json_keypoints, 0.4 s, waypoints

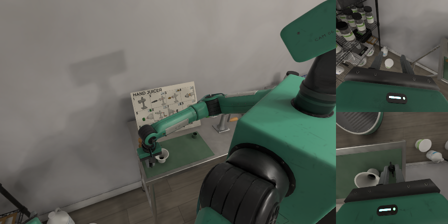R 515 146 41, 1 2 -100, 31 95 2, 19. L 483 623 247, 82 -2 -57, -3 -100 0, 51. Base. Camera 42 460 796, 58 -55 -60, -69 -72 -1
{"right": {"points": [513.4, 143.8, 160.8, 509.2, 127.6, 40.4, 521.1, 164.2, 41.2]}, "left": {"points": [384.7, 626.0, 315.7, 482.3, 587.9, 247.3, 484.2, 658.7, 247.1]}, "base": [0.0, 0.0, 0.000]}

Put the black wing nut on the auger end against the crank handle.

{"right": {"points": [500.3, 48.7, 260.9, 513.8, 84.8, 146.4, 523.7, 108.0, 158.2]}, "left": {"points": [384.5, 625.0, 316.3, 482.1, 586.9, 247.9, 484.0, 657.6, 247.8]}}
